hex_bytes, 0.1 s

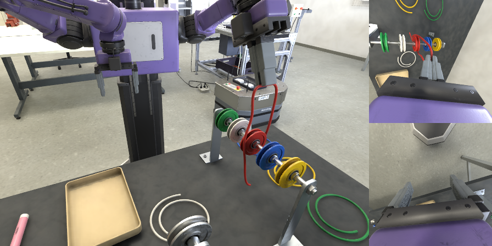R -207 277 650, 0 100 0, 97 0 25, 94. L 151 138 379, 19 89 -42, 37 -47 -80, 4. Camera 1242, 0 52 85, 100 -1 0

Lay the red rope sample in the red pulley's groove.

8008008008008008000007EC7FB813800800800FFB
